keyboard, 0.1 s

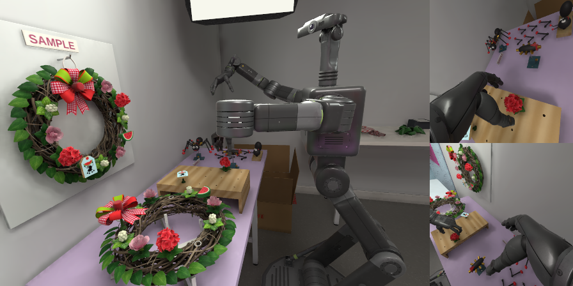R 47 27 1247, 7 88 -48, -99 0 -14, 96, tips 15 -12 123, 21 106 124, 4 106 125, -13 107 122, -28 104 102. L 25 300 911, 0 100 0, 46 0 -89, 82, tips 15 2 125, 24 -95 126, 6 -95 125, -10 -41 66, -22 -39 60. Base. Camera 404, -2 27 96, 100 7 0

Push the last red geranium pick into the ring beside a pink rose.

L> f8 x6 thumb 0 -4 0 index 0 4 0 middle 0 6 1
